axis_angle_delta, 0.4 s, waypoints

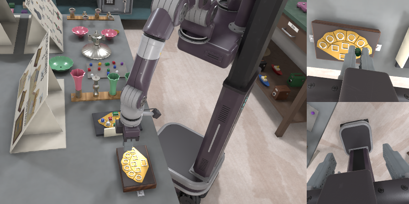R 342 -68 334, 0 0 -100, 0 -100 0, 94. L 46 627 107, 1 0 -100, 69 -73 1, 13. Base. Camera -296 1208 906, 32 -68 -66, -84 -52 13

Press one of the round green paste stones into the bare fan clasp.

right position: 0.0 0.0 0.0
left position: -1.7 1.5 -3.1; rotation: 0.22 0.34 0.91 1.6; gripper: 0.0
base: 0.0 0.0 -0.1
